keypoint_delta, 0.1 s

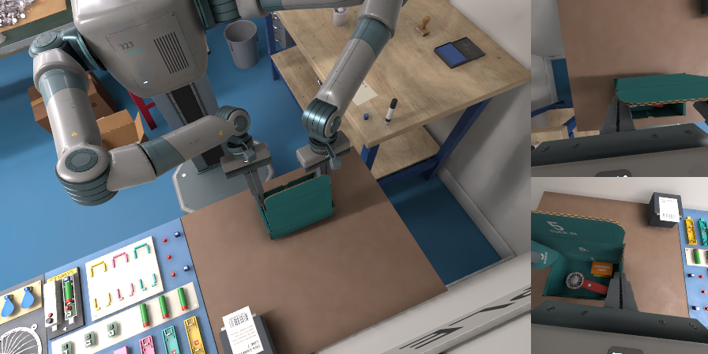R -118 853 372, 16 87 -47, -95 1 -32, 2. L 69 843 416, 6 99 -13, -91 0 -42, 2. Base. Camera 999, -11 88 46, 99 12 0

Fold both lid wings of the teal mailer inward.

R489528531515474466507475464 L485516536512489457520490461 B500500500
